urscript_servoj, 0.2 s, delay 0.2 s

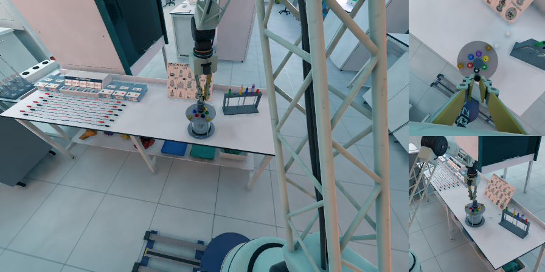R joints -26 38 93 0 48 -5, 770 358 334, 1 0 -100, 51 -86 0, 17. Torso joints 242. Base. Camera 55 223 865, 62 11 -78, 18 -98 0
servoj([-0.4521, 0.6701, 1.6280, -0.0049, 0.8385, -0.0843])
rq_move(230)
set_torso([0.242])
set_base([0.000, 0.000, 0.0000])

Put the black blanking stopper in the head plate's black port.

servoj([-0.4504, 0.7537, 1.6669, 0.0080, 0.7242, -0.1031])
rq_move(255)
set_base([0.000, 0.000, 0.0001])
